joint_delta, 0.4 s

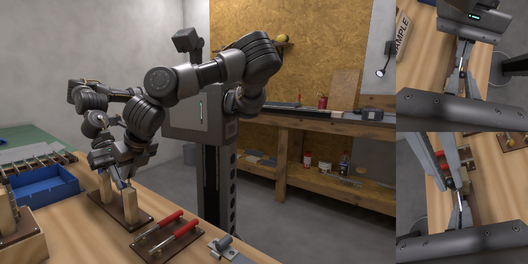R joints 101 11 -100 88 -44 11 -87, 574 80 94, 10 60 -80, 99 -16 0, 2. L joints 120 27 -125 90 -36 43 70, 575 121 141, -9 -52 -85, -99 16 0, 14. Torso joints 643. Base. Camera 946 622 406, -79 -55 -25, -56 82 -3

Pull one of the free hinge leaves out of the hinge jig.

R499499499498500500499498 L559489501473483567516494 B500500500
